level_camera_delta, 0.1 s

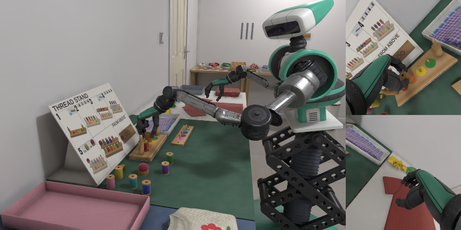R 241 383 1586, -26 96 7, -93 -27 26, 47, tips 14 16 124, 21 78 125, 4 78 125, -13 78 122, -28 80 110. L -101 420 1072, -5 100 -3, 92 4 -39, 18, tips 15 -30 124, 23 -62 125, 6 -64 125, -10 -43 56, -22 -42 51. Base. Camera 496, 0 30 95, 100 -1 0

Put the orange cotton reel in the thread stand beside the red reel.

Rt500500500i500500500r500501500l500500500 L501505499500500500485t500483495i499506499m500511495r500500500l500500500 B500500500
